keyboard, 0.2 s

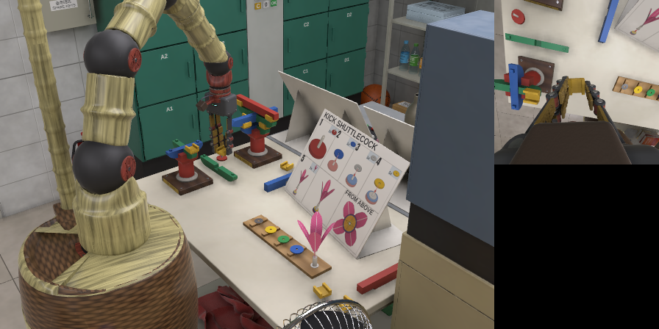R -100 804 1616, 0 100 -1, 77 -1 -63, 33. Base. Camera 983, -1 47 88, 100 3 0

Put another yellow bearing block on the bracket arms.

> a27 r17 w35 e5 x10
